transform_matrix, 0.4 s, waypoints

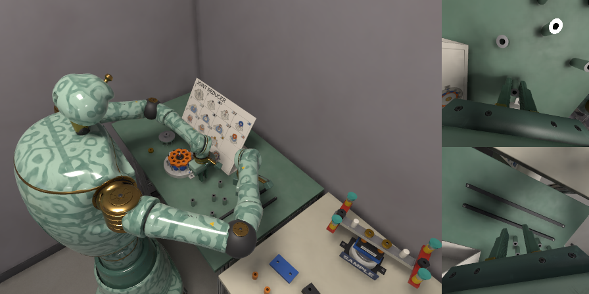R 468 -282 114, 0 0 -100, -81 -59 0, 30. L 430 -51 33, 0 0 -100, -100 -9 0, 17. Base. Camera 34 -723 1002, 42 57 -71, 80 -59 0
right matrix: 0.588 -0.809 -0.003 0.468 -0.809 -0.588 -0.002 -0.282 0.000 0.004 -1.000 0.114; gripper: 0.030
left matrix: 0.090 -0.996 0.002 0.430 -0.996 -0.090 0.004 -0.051 -0.004 -0.002 -1.000 0.033; gripper: 0.017
base: 0.000 0.000 0.000

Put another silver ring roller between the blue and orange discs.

right matrix: 0.580 -0.815 -0.001 0.468 -0.815 -0.580 -0.006 -0.282 0.004 0.004 -1.000 0.115
left matrix: 0.025 -1.000 0.006 0.409 -1.000 -0.025 0.005 0.003 -0.004 -0.006 -1.000 0.089; gripper: 0.000
